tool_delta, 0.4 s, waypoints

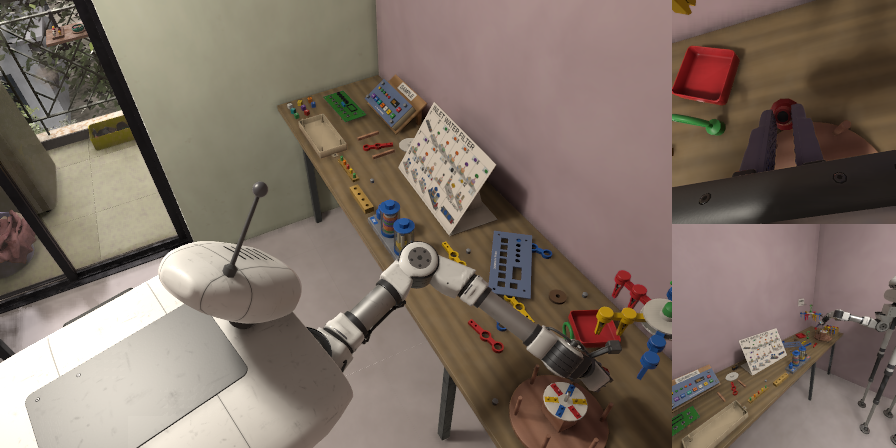R 525 1182 635, 63 74 25, 36 1 -93, 16. Base. Camera 1334, -7 70 71, 100 10 0

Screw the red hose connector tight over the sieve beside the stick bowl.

R495504432500499500492 B500500500
